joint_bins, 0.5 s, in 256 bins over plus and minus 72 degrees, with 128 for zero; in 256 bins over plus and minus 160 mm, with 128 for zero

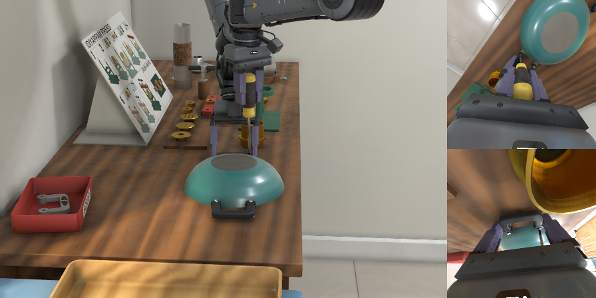R joints -7 34 -86 77 19 -15 17, 72 -102 22, 26 42 -87, -86 52 0, 85. L joints 2 11 -81 95 -42 -83 32, 61 -58 168, -1 1 -100, 100 0 -1, 30. Torso joints 741. Base. Camera 910 1319 643, -46 -81 -35, -87 50 -1

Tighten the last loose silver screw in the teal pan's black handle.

128 128 128 128 128 128 128 204 142 119 117 120 89 136 81 1 128 128 128 128
